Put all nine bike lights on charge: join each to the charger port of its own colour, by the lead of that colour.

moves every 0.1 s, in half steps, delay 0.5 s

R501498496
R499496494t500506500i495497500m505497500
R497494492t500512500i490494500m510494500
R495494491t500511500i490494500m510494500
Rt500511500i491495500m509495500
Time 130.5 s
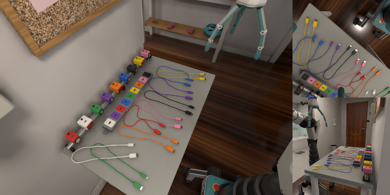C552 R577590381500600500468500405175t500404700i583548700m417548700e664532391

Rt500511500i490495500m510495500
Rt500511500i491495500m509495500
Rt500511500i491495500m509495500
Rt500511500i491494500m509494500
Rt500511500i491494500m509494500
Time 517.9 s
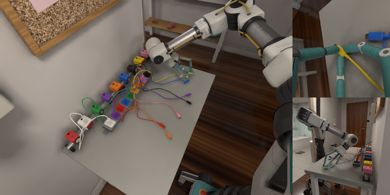C552 R558666426573568510433573491011t500489698i511505698m488505698e587573407

hold
R506494499492498511500
R510490501485496522500
R516486502479496533500
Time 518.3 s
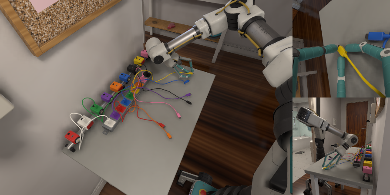C552 R558665426573568510433573491017t500485700i513508699m487508699e587573407

R516486502479496533500
R510488503485496524500
hold
hold
Rt500503500i497498500m502499500
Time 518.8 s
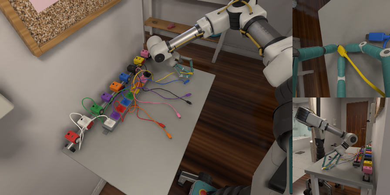C552 R558665426569572508429569488017t500485700i513508700m487508699e591573407

R501498496t500505500i495497500m503498500
Rt500505500i495497500m503497500
Rt500505500i499500499m499500500
Rt500505500m500501500
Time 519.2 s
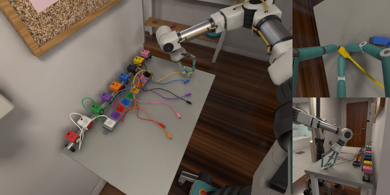C552 R559665426557582502420556480018t500485700i513508700m487508699e603573408

Rt500505500
Rt500501499i496498499m504499499
Rt500504498i491495497m509495497
Rt500508496i486492494m514492494
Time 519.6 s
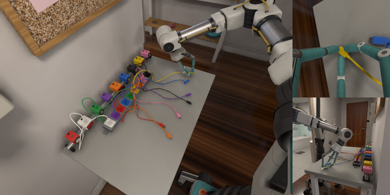C552 R559665426557582502420556479011t500490700i511506700m488506700e603573408

Rt500509496i484492493m516492493
Ri484493494
R500498498
hold
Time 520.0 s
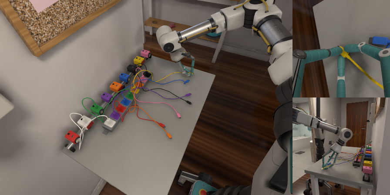C552 R559665426557582502420556479008t500496699i511506699m487507700e604573408

R497498496m512498496
hold
hold
hold
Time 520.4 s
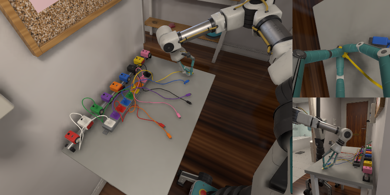C552 R559665426557582502420556479000t500500696i509503698m491502698e603573408

R502498498
hold
Rt500501500i490496496m508501498
Rt500496502i496499499m502504501
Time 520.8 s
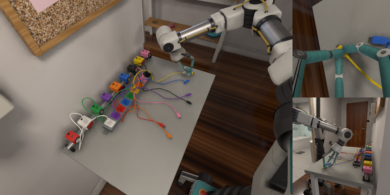C552 R559665426557582502420556479000t500501696i508503699m491500697e603573408

Rt500496502i496499499
hold
Rt500498502i496499500m504502501
R501496496503502495500t500487502i504504501m497506501
R501498494512506488500t500486502
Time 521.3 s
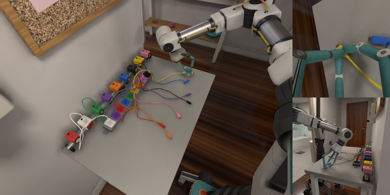C552 R559665426557582502420556479000t500501696i508503699m491500697e603573408

R501500494518508483500i504503500m496506500
R499502494519508481500
R501502494516508484500e460498500
Rm500500501
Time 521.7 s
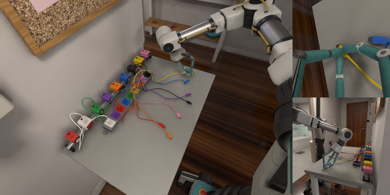C552 R559665426557582502420556479001t500499698i509503699m490502699e603573408

R502500498
Rm501499500
R502500498t500506500i495498500m504497500
R499500496m505497500
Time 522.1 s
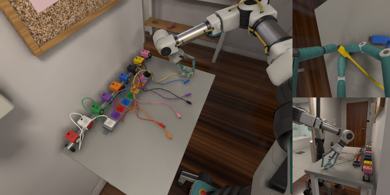C552 R559665426563577506424563487018t500485700i513507700m487508699e598573408

R499500496t500506500i499500500m501499500
R499500496t500506499
R500500498t500506499
Rt500502499i495498498m506498498
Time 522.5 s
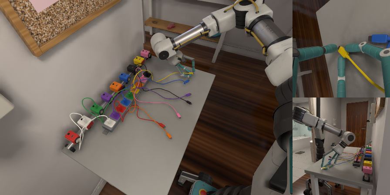C552 R560665426567574508426567492018t500485700i513507700m487508700e595572408

Rt500505498i489495496m512495496
Rt500509496i483492494m517492494
R499498496t500510495i483492493m517492493
Rt500509496
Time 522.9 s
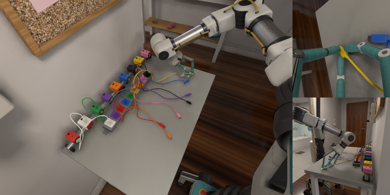C552 R560666426567574508426567492010t500493700i511506700m487506700e595573408

Rt500507497m517493493
Ri483493493
Rm518493493
hold
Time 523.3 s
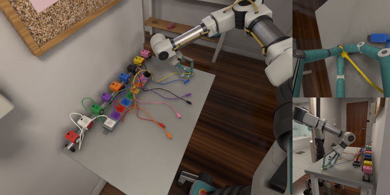C552 R560666426567574507426567492005t500496698i510504699m489504699e594573408

hold
R502492498
R502488498
R500480498501502504500
R495476497501502506500
R492470497500506512500t500506498i482494493
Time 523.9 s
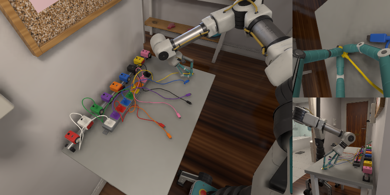C552 R559666426567574508426567492004t500498697i510504699m489504699e594573408

R487468496498508516500
R483466496499512520500
R479468495500512524500
R471468492498516531500
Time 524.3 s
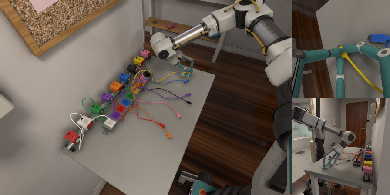C552 R559664426566575507426566492003t500498697i510504699m489504699e595572408

R464470491499518535500m519494493
R458472490502520538500
R456476490502520540500
R454478487504520540500
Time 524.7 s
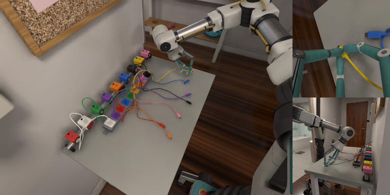C552 R556660425559581504419559495004t500498697i510504699m489504699e600571408

R454482487504520540500
R454484487506520540500t500505499i481494493
R454488489508520539500
R454490487508520539500
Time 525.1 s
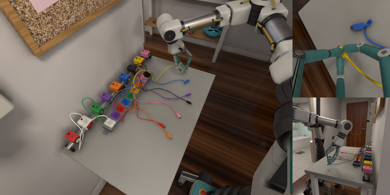C552 R549656424541591498409541504003t500498697i510504699m489504699e607570407

R454492487510520539500
R452494487510520539500
R452496487512520539500
R452496487512520539500
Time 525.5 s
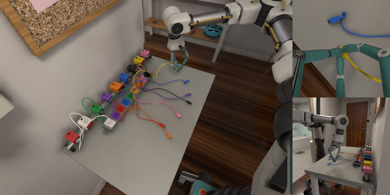C552 R539654422518598497403518516004t500498698i510504699m489504699e615571406

R452498487514518538500
R452498487513518536500i481495493m520495492
R454500489515518534500
R458500490513516531500
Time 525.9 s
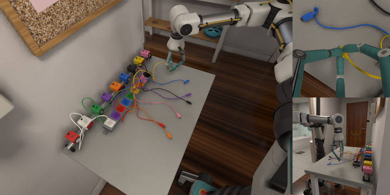C552 R529653420495600502404495528004t500498698i510504699m489504699e623574405

R464502489512514527500
R471500492511512523500
R476500491509510517500
R485498494506506511500
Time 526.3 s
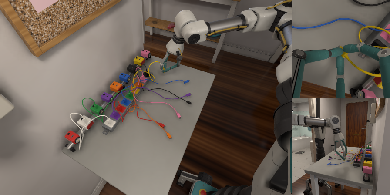C552 R519653419475596511411472537004t500498698i510505699m489504699e629577403

Rt500504499
hold
R502498498
hold
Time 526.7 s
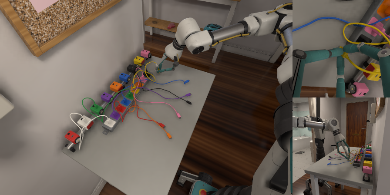C552 R512653419462590520420457542004t500498698i510505699m489504699e631578402

hold
hold
R503504504505500505500
R503512508508500513500
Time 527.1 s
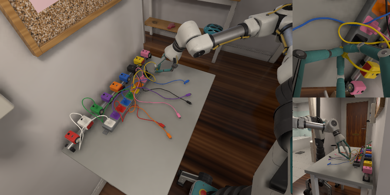C552 R511654418459588522423453543004t500498698i510505699m489504699e632579402

R504522514511500521500
R500528516514500526500
R496532515516500528500
R491534505516500528500
R485528492513498522500
R481520481508498515500t500503499i480495492
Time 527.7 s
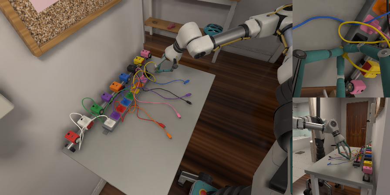C552 R511654419457587524424450542004t500498698i510505699m489504699e633580401

R482508476
R487502480
R490498487
R491498495
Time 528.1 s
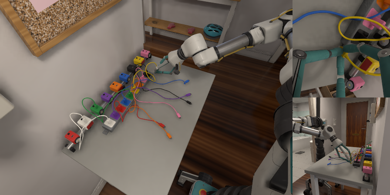C552 R509659423444577531433436537004t500498698i510505699m489504699e639582399

R492498499
Rt500509496i483491493m518492493
Rt500509496
Ri483492494
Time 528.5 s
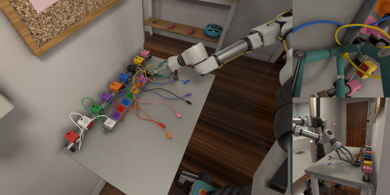C552 R506662420439572533437431535004t500498698i510505699m489504699e637582400

hold
hold
R494494501t500506498i485493495m516493494
R492492503t500499500i493498498m509497497
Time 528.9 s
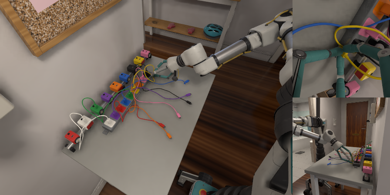C552 R505662420439572533437431535003t500498698i510504699m489504699e636582400

R490490503t500490501i501503500m501502499
R488490504t500489501i503506500m498505500
R488488504499500496500t500490501i504508501
R487486506497500490500t500494501i504510502m499504500
R485484508491500481500t500499501i505512504
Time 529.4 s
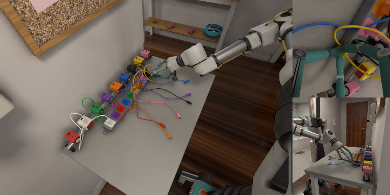C552 R505662420439572533437431535004t500497698i510503699m489503699e636582400

R483488509484500474500t500501500i505511503m501500500
R483488507481500466500t500505498i496498499m505496498
R482488505481500464500t500509497i490492496m509494497e425472523
R484490504483500466500e426470521
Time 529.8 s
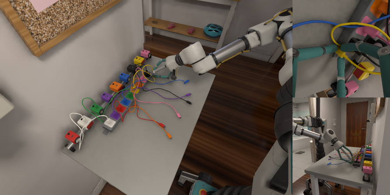C552 R504661420440573533436432535015t500484699i510500697m486508699e635582401

R486490504486500474500e438474515
R490492501491500483500t500501500i503501503m497502503e459480510
Ri501500503m499500503
R496496499t500501500i500500502m501500502
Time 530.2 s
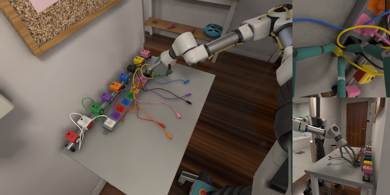C552 R502660422452584526426446540017t500482700i512509699m490506698e628580403

Ri497498500m504498500
Ri496498500m505497500
Ri496498500m504497500
Rt500503499i495498500m505497500
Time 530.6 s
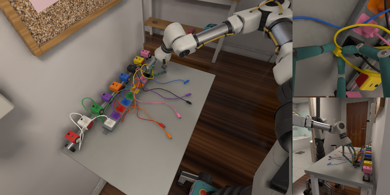C552 R501660422465592519419461544012t500480700i508504699m492505699e617576406

Ri494497499m506497499
Rt500503499i494497499
Rt500502499i493497499
Rt500508498i490495496m510495496
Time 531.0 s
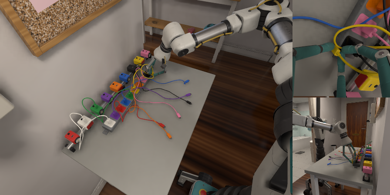C552 R501660422466592519419461544010t500478700i506503700m495502700e616575406

Rt500510497i488494494m513494494
hold
hold
hold
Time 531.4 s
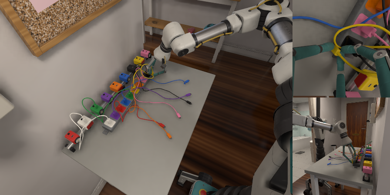C552 R501660422466592519419461544008t500478700i506502701m496501701e616575406

hold
hold
hold
hold
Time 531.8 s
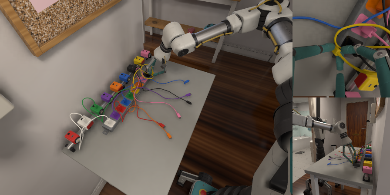C552 R501660422466592519419461544007t500479699i505502700m498498700e616575406

R504500497
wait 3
R508488497
R512476496498500498500
R514458498497500496500
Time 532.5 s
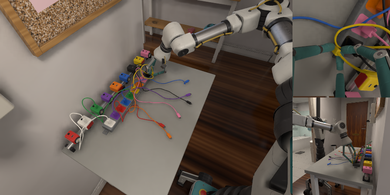C552 R501660422466592519419461544006t500480699i505502700m498498700e616575406

R513442504497500494500t500508498i487494495m513495495
R508428515497500492500t500509498i485493494m514494494
R502422528495500491500t500510497i484492493m516493493
R492420540495500491500t500511497i483492493m517492492
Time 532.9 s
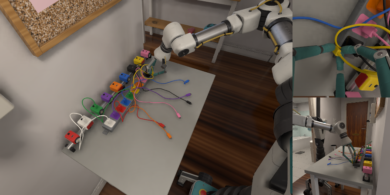C552 R502660422466592519419461544005t500481699i505502700m498499700e617575406

R481426549494500489500t500512496i481491492m519492491
R468436557494500489500t500513496i480490491m520491490
R459450563494500489500t500514495i479490490m521490489
R449464564497500490500t500514495i478489489m523489488e412466507
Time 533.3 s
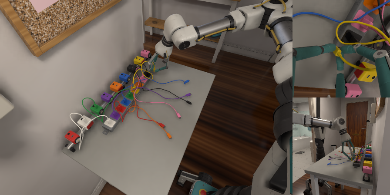C552 R504652423468593517418464545005t500482699i505501700m498499700e618574406

R444478563497500490500t500515495i476488489m524489488e403470502
R442492559497502492500t500516495i475488488m525488487e401476498
R445506551497502492500t500517494i474487487m526487486
R453518537t500518494i473486486m528486485
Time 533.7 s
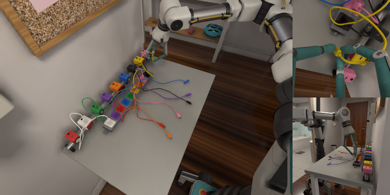C552 R501640431474596514416471546004t500483699i505501700m498499700e611569407

R467520523t500519493i471485485m529486484
R484514512t500520493i470485484m530485483
Rt500521492i469484483m531484482
Rt500522492i468483482m532483481
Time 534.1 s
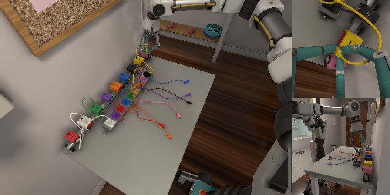C552 R493635442480597511415477547003t500483698i505501700m498499700e596563407

R499498496t500523491i467483481m534483480
Rt500524491i465482480m535482479
Rt500525490i464481479m536481478
R499498496500500502500t500526490i463481478m537480477
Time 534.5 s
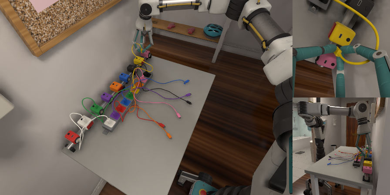C552 R486639447482598510414480547003t500484698i505501700m498499700e585563406

R499502492499498504500i462480477m538480476
R496508486497498510500t500527489i461479476m539479475
R493514483494498515500t500528488i460479474m540479473
R493520483495500519500t500529488i459478474m541478473
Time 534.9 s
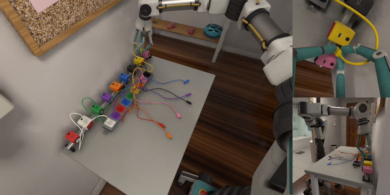C552 R485639447482598510414479547002t500484698i505501700m498499700e585564406

R496524484493500521500
R498522486495500519500
R499516492494498517500
R499510496
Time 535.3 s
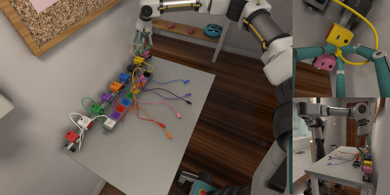C552 R484641446478597509415477547002t500485697i504501700m498499700e586564406

R500508498
R500506498498500502500
R500502498
R500504498
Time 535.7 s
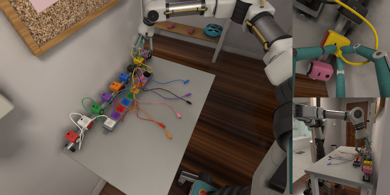C552 R483645444468594505418469548001t500485697i504501699m498499700e592568407

R500504498
R500506498
Ri459478474
hold
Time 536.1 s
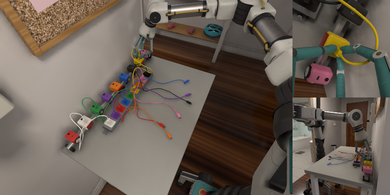C552 R483646444465593504418467548001t500485697i504501699m498499700e594569407

hold
R502498498t500526490i462479476m539479475
R502494498t500521493i467483482m533482481
R501494496t500518494i471485484m530484483
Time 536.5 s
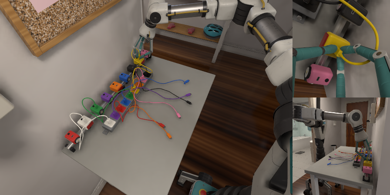C552 R482647444464593503419467548001t500485697i504501700m498500700e594570407

Rt500519493i469484483m531483482
R501494494t500521493i468483482m532483481
R499496494t500522492i467482481m534482480
R499500494t500523492i466482480m535481479
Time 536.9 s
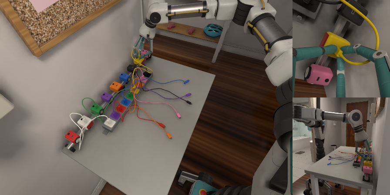C552 R483647444464593503419467548001t500485697i504501700m498500700e594570407

R499502496t500524491i464481479m536481478
R501504496t500525490i463480478m537480477
R501506496t500526490i462480477m538479476
Rt500527489i461479475m539479474
